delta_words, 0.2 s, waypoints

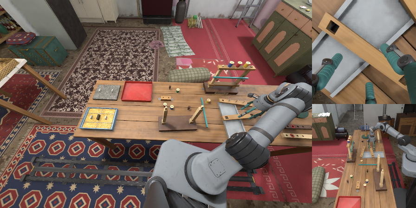R 688 764 368, -10 99 -1, 11 2 99, 83. Base. Camera 854, 0 86 52, 100 0 0

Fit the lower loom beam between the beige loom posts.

R right 6 down 10 tipaway 1 ccw 8 tipright 4 B500500500
